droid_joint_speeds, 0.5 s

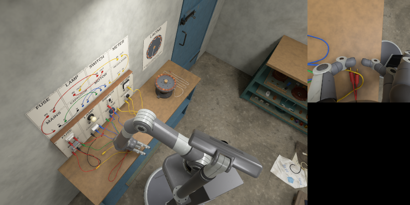R joints -44 56 6 108 143 -48 71, 428 255 846, 18 -43 -88, -83 -55 10, 13, tips 0 -19 158, 30 124 158, 0 17 160, -30 115 165. Torso joints 886. Base. Camera -119 443 2381, 47 -26 -85, -38 -92 7

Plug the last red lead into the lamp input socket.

[-0.03, 0.03, 0.01, -0.03, 0.01, -0.01, 0.03, 0.91, 0.000, 0.000, 0.000, 0.000, 0.000, 0.000, 0.000, 0.000, 0.000, 0.000, 0.005, -0.003, 0.000, 0.000, 0.000, 0.000]
